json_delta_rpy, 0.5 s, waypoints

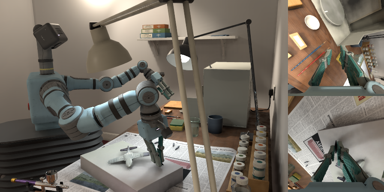R 331 -573 81, 19 12 -97, -96 -19 -21, 6. L 663 43 137, 47 -56 -69, 9 -75 66, 25. Camera 23 -1297 462, 34 92 -22, 94 -35 -3

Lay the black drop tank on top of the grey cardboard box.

{"right": {"position": {"x": -0.2, "y": 0.5, "z": -7.5}, "rotation": {"roll": 0.0, "pitch": -0.1, "yaw": 0.0}, "grip": 0.15}, "left": {"position": {"x": 0.1, "y": 0.3, "z": 0.0}}}
